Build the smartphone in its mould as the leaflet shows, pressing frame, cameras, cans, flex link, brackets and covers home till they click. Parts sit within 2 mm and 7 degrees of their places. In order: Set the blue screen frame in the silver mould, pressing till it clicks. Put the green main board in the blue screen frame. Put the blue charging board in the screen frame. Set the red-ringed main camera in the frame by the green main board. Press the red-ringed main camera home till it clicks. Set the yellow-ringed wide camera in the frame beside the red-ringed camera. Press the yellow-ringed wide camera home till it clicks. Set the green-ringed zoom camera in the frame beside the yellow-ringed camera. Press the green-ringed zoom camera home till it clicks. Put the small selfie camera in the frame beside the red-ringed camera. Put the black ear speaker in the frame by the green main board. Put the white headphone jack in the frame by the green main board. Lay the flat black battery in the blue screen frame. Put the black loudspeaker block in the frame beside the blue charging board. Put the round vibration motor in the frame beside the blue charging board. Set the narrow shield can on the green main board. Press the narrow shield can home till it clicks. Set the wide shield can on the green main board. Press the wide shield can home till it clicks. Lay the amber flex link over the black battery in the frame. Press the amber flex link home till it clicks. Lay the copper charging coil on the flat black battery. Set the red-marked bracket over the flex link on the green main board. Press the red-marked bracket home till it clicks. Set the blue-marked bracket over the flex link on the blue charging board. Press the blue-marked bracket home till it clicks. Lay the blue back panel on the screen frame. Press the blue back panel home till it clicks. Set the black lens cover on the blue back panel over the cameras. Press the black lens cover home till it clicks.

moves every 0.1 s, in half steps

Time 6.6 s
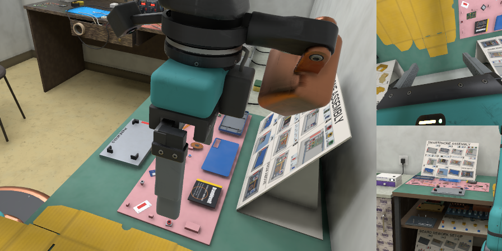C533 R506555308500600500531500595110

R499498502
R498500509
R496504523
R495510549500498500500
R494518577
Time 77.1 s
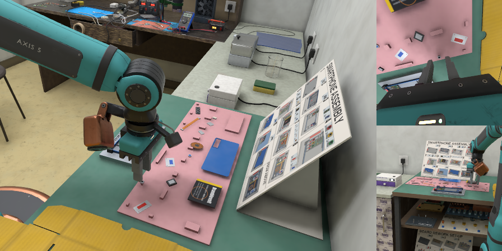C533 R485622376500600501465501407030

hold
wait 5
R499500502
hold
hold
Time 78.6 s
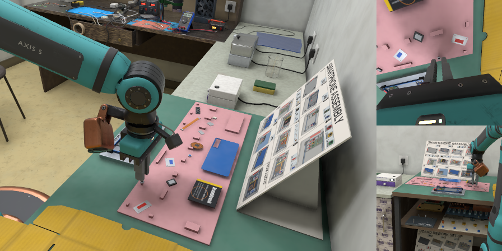C533 R485624376500600500465500406013

R499532502
R499530502
R497522500500498500500
hold
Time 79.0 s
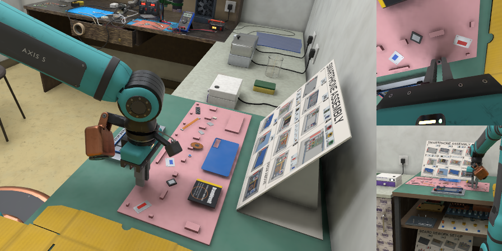C533 R485629376500600500467500406013

hold
hold
R500498500
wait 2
R497498500500500500494
hold
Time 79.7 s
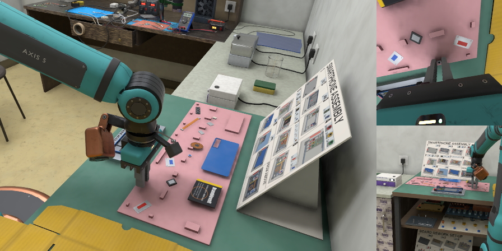C533 R485629376500600500467500406013

hold
hold
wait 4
R499488502
R499478507
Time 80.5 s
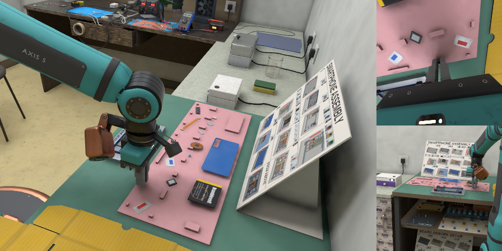C533 R484629376500600500467500406007

R495468527
R491466556
R484472595500498500500
R481482629
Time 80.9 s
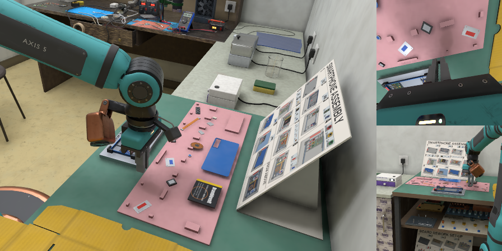C533 R484624383500600500467500406007

R477490652500496500500
R475496664500496500500
R474498668
R474498668502496501500
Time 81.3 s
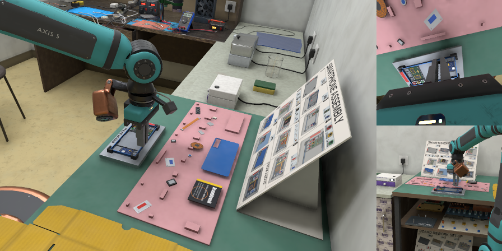C533 R480623410500600499469499405007

R478500660503496500500
R480504646503496500500
R481506613
R485508579
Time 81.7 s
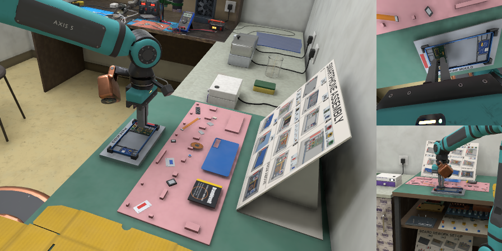C533 R477624430500600499470499405007

R492506543
R496502520
hold
hold
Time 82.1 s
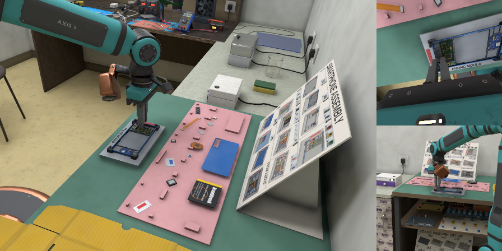C533 R476625436500600500471500404007

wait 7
R497498497
hold
hold
R498500499
R498504499
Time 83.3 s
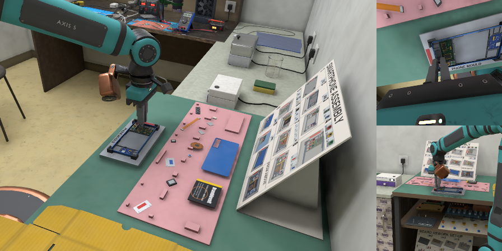C533 R476625436500600500471500404007

R497508497
R497508497
R497506497
hold
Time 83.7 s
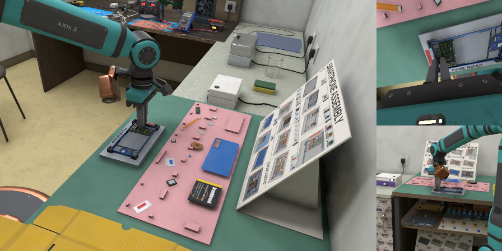C533 R476626435500600500471500404007

hold
hold
hold
R497498500500500500504
hold
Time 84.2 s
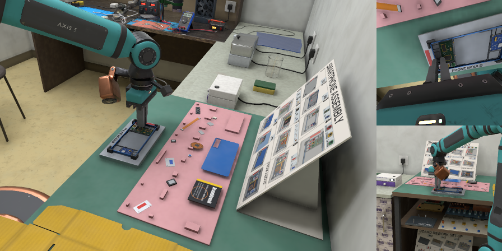C533 R476627435500600500471500404008

hold
hold
R498496499
R498492499
R498490499
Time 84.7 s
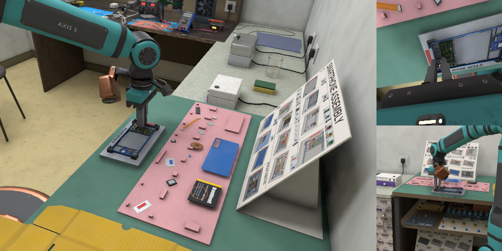C533 R476626436500600500471500404011

R498488499
hold
R498492499
hold
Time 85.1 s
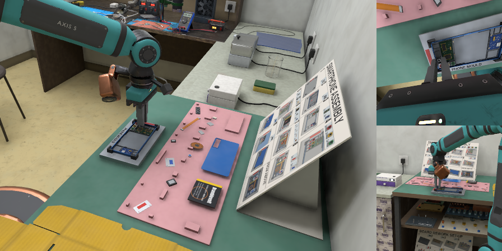C533 R476625435500600500471500404011

hold
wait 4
R503494497500504500500
R509490492500514500500
R523488483500532500500
